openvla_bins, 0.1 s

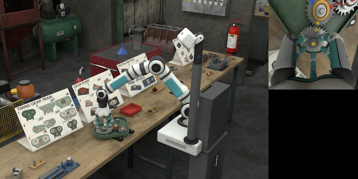R -211 247 2310, -1 91 41, -34 38 -86, 51, tips 0 -34 147, 31 -10 146, 19 27 146, -20 27 147, -31 -10 146. Base. Camera 1247, 0 -91 -41

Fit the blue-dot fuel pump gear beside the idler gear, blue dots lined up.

132 116 132 130 132 136 82 128 129 128 128 128 128 128 128 128 128 128 128 128 128 128 128 128 128
